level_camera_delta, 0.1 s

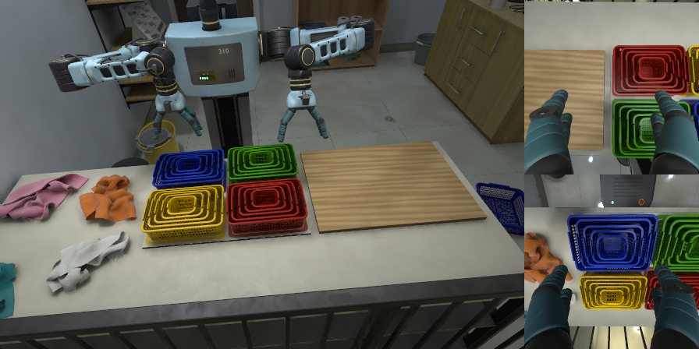R -297 574 804, 0 100 -8, 100 1 8, 112, tips 19 -67 131, 19 66 131, -19 66 131, -19 -66 131. L 92 574 758, 3 90 -42, -100 0 -7, 112, tips 19 66 131, 19 -66 131, -19 -66 131, -19 66 131. Base. Camera 806, -4 70 72, 100 5 0

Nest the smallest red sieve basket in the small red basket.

R423501498505500500499t500500500i500500500m500500500r500500500 L500500500501500500500t500500500i500501500m500500500r500500500 B500500500
